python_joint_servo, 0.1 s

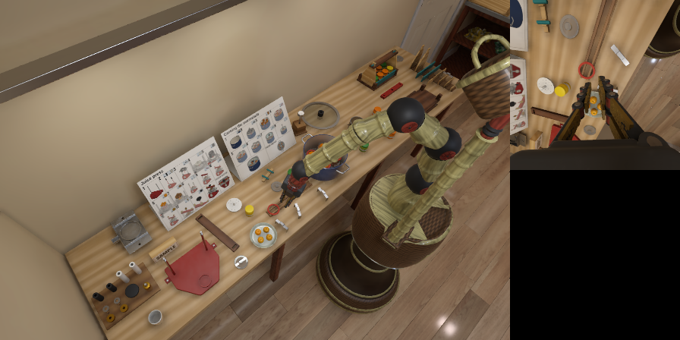R joints -46 7 36 100 -9 29 -54, 422 374 156, 16 6 -99, -94 -30 -17, 16. Torso joints 247. Base. Camera 4 981 1435, 41 -40 -82, -70 -72 0
arm.servo_j([-0.798, 0.127, 0.622, 1.741, -0.153, 0.501, -0.950])
arm.gripper.move(0.016)
torso.move(0.247)
base.move(0.000, 0.000, 0.000)

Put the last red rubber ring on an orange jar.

arm.servo_j([-0.788, 0.181, 0.642, 1.710, -0.163, 0.457, -0.948])
